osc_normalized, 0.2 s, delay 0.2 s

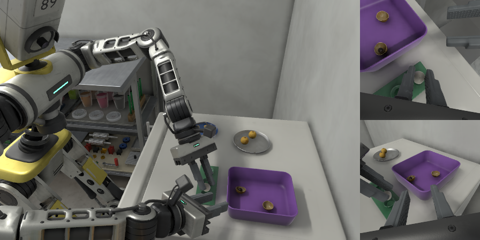R 610 -196 935, 59 72 -37, 80 -57 16, 38. L 576 -113 903, 45 -43 -79, -69 -73 0, 19. Base. Camera 651 -635 1467, -22 80 -56, 97 24 -3

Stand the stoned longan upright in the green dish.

[0.000, 0.000, 0.000, 0.000, 0.000, 0.000, 0.32, -0.002, -0.001, -0.058, 0.000, 0.000, 0.000, 0.70, 0.000, 0.000, 0.000]
